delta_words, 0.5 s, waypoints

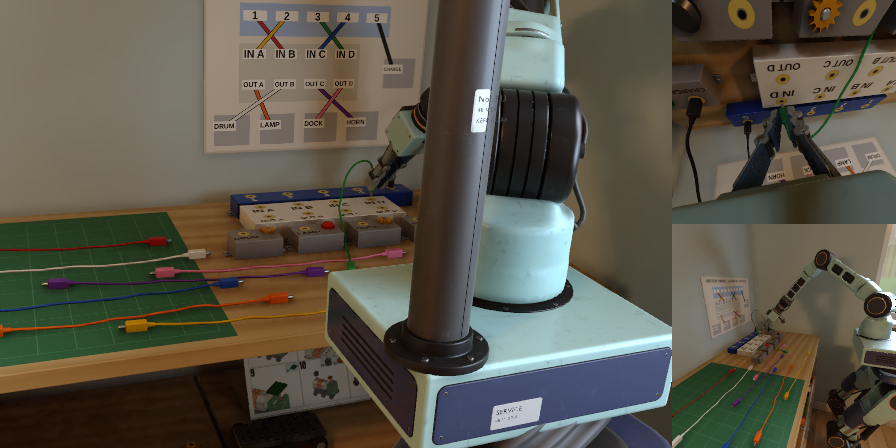R 104 424 1455, -39 76 52, -80 0 -60, 12. Base. Camera 501, 2 34 94, 100 -6 0

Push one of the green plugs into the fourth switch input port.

R down 13 away 1 tipaway 0 close 12 B500500500
